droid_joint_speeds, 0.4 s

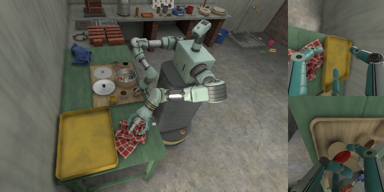R joints 94 5 -115 118 -147 107 -67, 423 -27 52, 37 -22 -90, 78 -45 43, 56, tips 0 29 102, 34 19 147, -35 19 146. L joints -38 134 24 113 76 -62 -48, 584 421 256, 64 34 -69, 48 53 70, 80, tips 0 48 147, 42 -24 147, -42 -24 147. Torso joints 303. Base. Camera 717 820 1038, -25 -60 -76, -95 28 9

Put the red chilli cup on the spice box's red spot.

[0.39, 0.44, 0.13, 0.20, 0.31, -0.07, -0.33, 0.71, 0.000, 0.000, 0.000, 0.000, 0.000, 0.000, 0.000, 0.000, 0.000, 0.00, 0.00, 0.00, 0.00, 0.00, 0.00, 0.00, 0.43, 0.000, 0.000, 0.000, 0.000, 0.000, 0.000, 0.000, 0.000, 0.000, 0.000, 0.000, 0.000, 0.000]
